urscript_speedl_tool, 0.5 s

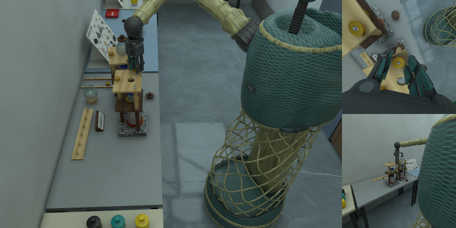R -162 874 1267, 0 100 1, 77 0 -64, 39. Base. Camera 1972, 2 69 72, 100 -2 0

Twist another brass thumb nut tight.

speedl(in_tool([-0.001, 0.000, 0.000, 0.00, 0.00, -0.01]), a=5)
rq_move(255)
set_base([0.000, 0.000, 0.000])
